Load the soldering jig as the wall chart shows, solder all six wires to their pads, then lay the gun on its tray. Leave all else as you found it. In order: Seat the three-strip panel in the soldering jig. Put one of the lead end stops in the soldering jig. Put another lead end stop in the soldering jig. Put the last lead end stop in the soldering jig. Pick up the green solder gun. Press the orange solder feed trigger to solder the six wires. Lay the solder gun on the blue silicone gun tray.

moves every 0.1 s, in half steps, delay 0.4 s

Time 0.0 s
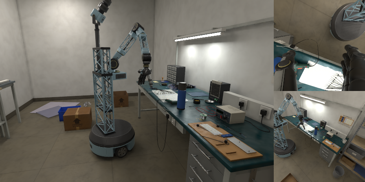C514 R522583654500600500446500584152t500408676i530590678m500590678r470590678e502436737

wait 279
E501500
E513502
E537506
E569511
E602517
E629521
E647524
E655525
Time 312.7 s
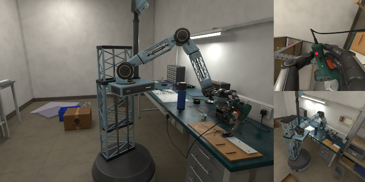C514 R645576469511504401480598502032t500473675i530519678m500529677r470594676e585473565

hold
hold
hold
Rt500524491r500497500
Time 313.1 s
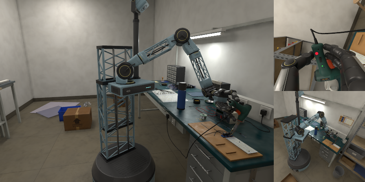C514 R645576469511504401480598502032t500473675i530519678m500529677r470594676e585473565

Rr500496501
Rr500495501
Rr500494501
Rr500494501
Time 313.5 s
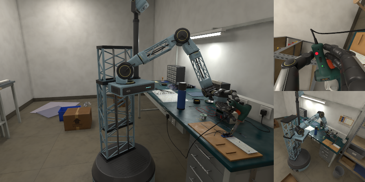C514 R645576469511504401480598502032t500473675i530519678m500529677r470593676e585473565

Rr500494501
Rr500494501
hold
hold
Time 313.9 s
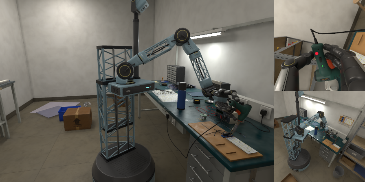C514 R645576469511504401480598502032t500473675i530519678m500529677r470585678e585473565

hold
hold
hold
hold
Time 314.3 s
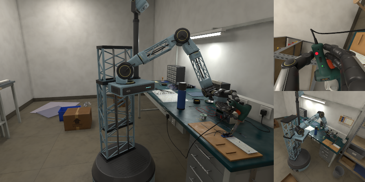C514 R645576469511504401480598502032t500473675i530519678m500529677r470580679e585473565

hold
hold
Rr500495500
hold
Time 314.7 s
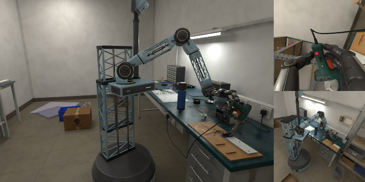C514 R645576469511504401480598502032t500473675i530519678m500529677r470580679e585473565

Rr500495500
Rr500495500
Rr500495500
Rr500495500
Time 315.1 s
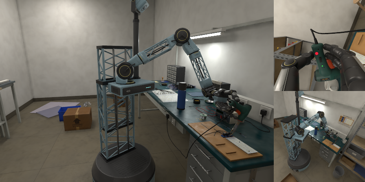C514 R645576469511504401480598502032t500473675i530519678m500529677r470576679e585473565

hold
hold
hold
hold
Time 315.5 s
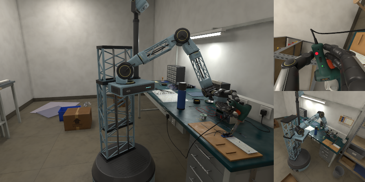C514 R645576469511504401480598502032t500473675i530519678m500529677r470571679e585473565

hold
hold
hold
hold
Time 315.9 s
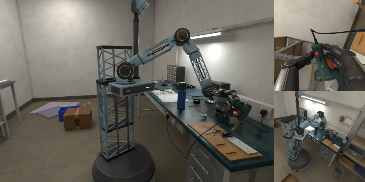C514 R645576469511504401480598502032t500473675i530519678m500529677r470569679e585473565

hold
hold
hold
hold
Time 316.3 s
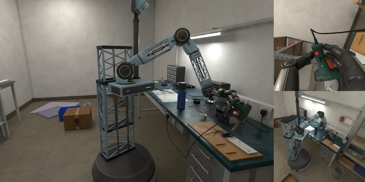C514 R645576469511504401480598502032t500473675i530519678m500529677r470569679e585473565

hold
hold
hold
hold
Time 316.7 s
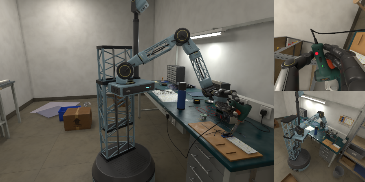C514 R645576469511504401480598502032t500473675i530519678m500529677r470569679e585473565

hold
hold
hold
hold
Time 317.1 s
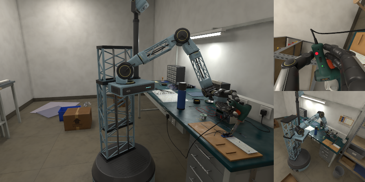C514 R645576469511504401480598502032t500473675i530519678m500529677r470569679e585473565

hold
hold
hold
hold
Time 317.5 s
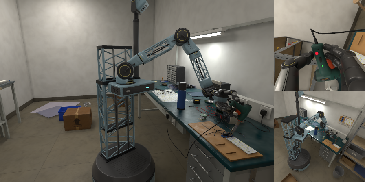C514 R645576469511504401480598502032t500473675i530519678m500529677r470569679e585473565

hold
hold
hold
hold
